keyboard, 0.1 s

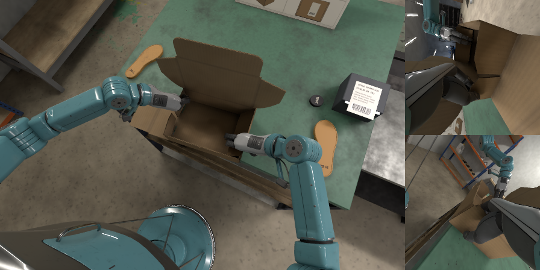R 68 679 191, -9 98 19, -92 -16 36, 43, tips 15 31 124, 21 87 125, 4 90 125. L -129 647 360, 27 77 57, -93 5 37, 0, tips 15 -40 124, 22 -51 126, 5 -52 125. Base. Camera 707, -8 94 33, 100 8 0

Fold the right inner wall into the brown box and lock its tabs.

R> d1 r1 w2 x5 thumb 0 2 -2 index 0 -5 0 middle 0 -1 0
